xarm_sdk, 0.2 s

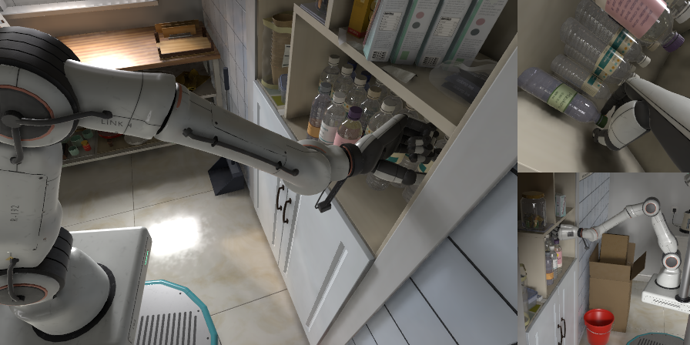R 855 95 202, 89 -45 -4, 45 89 0, 21, tips 21 36 176, 21 97 178, 9 61 104, -14 58 91, -31 56 84. Base. Camera 440 -268 613, 7 68 -73, 100 -10 1
arm.set_servo_cartesian([855.4, 94.5, 202.0, -179.1, 87.5, 153.9])
arm.set_gripper_position(133)
arm.move_thumb(21.5, 36.4, 176.3)
arm.move_index(21.4, 97.2, 178.1)
arm.move_middle(9.1, 60.8, 103.7)
arm.move_ring(-13.9, 57.8, 91.1)
arm.move_little(-30.7, 55.8, 84.1)
base.move(0.0, 0.0, 0.0)

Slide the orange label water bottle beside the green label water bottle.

arm.set_servo_cartesian([845.2, 100.5, 201.7, -177.6, 87.4, 155.9])
arm.set_gripper_position(195)
arm.move_thumb(21.5, 28.4, 176.3)
arm.move_index(21.4, 104.2, 178.1)
arm.move_middle(9.1, 61.4, 104.8)
arm.move_ring(-13.9, 57.8, 93.2)
arm.move_little(-30.4, 55.9, 84.2)
base.move(0.2, 0.0, 0.0)
